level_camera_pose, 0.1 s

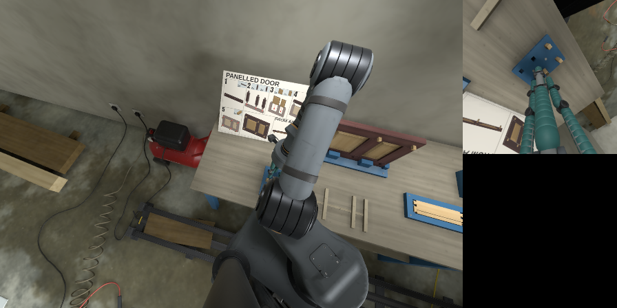R 187 815 267, -7 99 -12, -28 -13 -95, 27. Base. Camera 1718, 0 91 41, 100 0 0
R547704317493599488472487405027 B500500500

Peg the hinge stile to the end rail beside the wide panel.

R541706316495599487471486405027
